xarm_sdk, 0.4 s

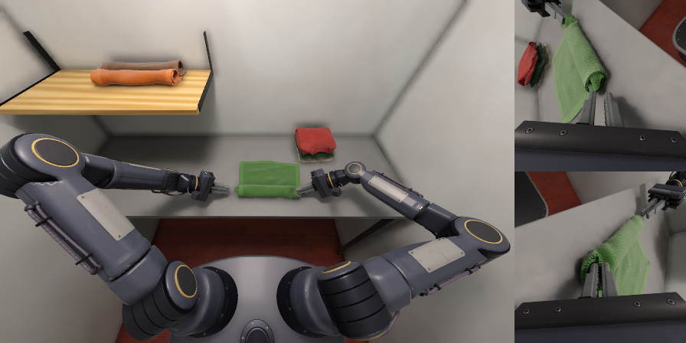R 435 -181 838, 0 83 -56, 38 51 77, 5. L 436 134 843, 19 -79 -58, -51 42 -75, 12. Base. Head 0 52. Camera 48 -1 1468, 61 0 -79, 0 -100 0
right.set_servo_cartesian([434.7, -181.3, 837.9, 125.9, -18.4, 167.1])
right.set_gripper_position(35)
left.set_servo_cartesian([435.6, 134.4, 843.3, -127.9, -18.9, -152.2])
left.set_gripper_position(96)
base.move(0.0, 0.0, 0.0)
head.move(0.0, 52.0)

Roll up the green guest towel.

right.set_servo_cartesian([434.6, -181.4, 837.9, 125.9, -18.4, 167.1])
right.set_gripper_position(0)
left.set_servo_cartesian([437.0, 136.5, 850.8, -126.3, 13.0, -180.5])
left.set_gripper_position(120)
base.move(0.0, 0.1, 0.0)
head.move(0.1, 51.9)
